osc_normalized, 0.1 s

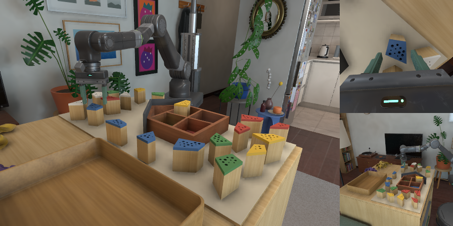R 764 -109 104, 0 0 -100, 37 -93 0, 69. Base. Camera 1394 466 354, -87 -35 -35, -38 93 2

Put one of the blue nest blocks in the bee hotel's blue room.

[0.000, 0.000, 0.000, 0.000, 0.000, 0.000, -0.26, 0.000, 0.000, 0.000]
